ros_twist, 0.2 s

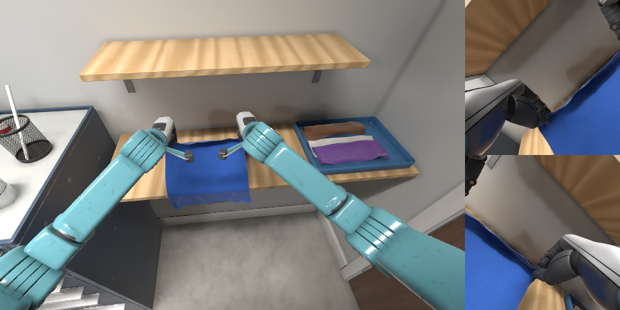R 622 -96 116, 40 -1 -92, 92 -1 40, 0, tips 16 39 125, 21 49 125, 6 43 123. L 625 119 115, 40 0 -92, -92 1 -40, 0, tips 14 -41 125, 20 -50 125, 5 -48 126. Base. Camera 140 -9 563, 67 -8 -74, -12 -99 0

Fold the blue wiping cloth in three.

right_twist: {linear: {x: 0.049, y: 0.000, z: -0.060}, angular: {x: 0.00, y: 0.08, z: 0.00}}
right_gripper: {position: 0.000}
right_thumb: {thumb_x: 0.000, thumb_y: 0.000, thumb_z: 0.000}
right_index: {index_x: 0.000, index_y: 0.000, index_z: 0.000}
right_middle: {middle_x: 0.000, middle_y: 0.000, middle_z: 0.000}
left_twist: {linear: {x: 0.051, y: -0.002, z: -0.058}, angular: {x: 0.02, y: 0.07, z: -0.01}}
left_gripper: {position: 0.000}
left_thumb: {thumb_x: 0.000, thumb_y: 0.000, thumb_z: 0.000}
left_index: {index_x: 0.000, index_y: 0.000, index_z: 0.000}
left_middle: {middle_x: 0.000, middle_y: 0.000, middle_z: 0.000}
cmd_vel: {linear: {x: 0.000, y: 0.000}, angular: {z: 0.00}}
